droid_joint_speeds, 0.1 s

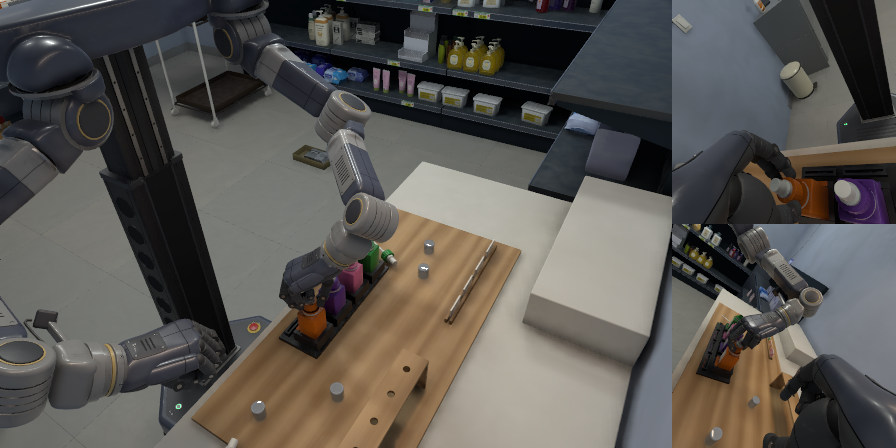R joints 80 73 -83 72 129 -81 -83, 459 -356 229, 12 32 -94, 32 88 34, 25, tips 15 19 125, 15 74 126, 6 44 74, -10 40 66, -22 39 59. L joints -11 68 -69 37 97 -94 -105, 448 -100 119, 0 0 -100, 86 51 0, 20, tips 15 -29 124, 24 -64 126, 5 -64 125, -10 -43 56, -22 -42 51. Torso joints 684. Base. Camera 859 -578 803, -45 63 -63, 84 55 -5

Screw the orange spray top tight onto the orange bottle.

[0.00, 0.00, 0.00, 0.00, 0.00, 0.00, 0.00, 0.74, 0.000, 0.000, 0.000, 0.000, 0.000, 0.000, 0.000, 0.000, 0.000, 0.000, 0.000, 0.000, 0.000, 0.000, 0.000, 0.00, 0.00, 0.00, 0.00, 0.00, 0.00, 0.00, 0.77, -0.001, 0.011, 0.001, 0.000, -0.022, 0.002, 0.000, -0.022, 0.002, 0.000, 0.000, 0.000, 0.000, 0.000, 0.000, 0.000, 0.000, 0.000, 0.00]
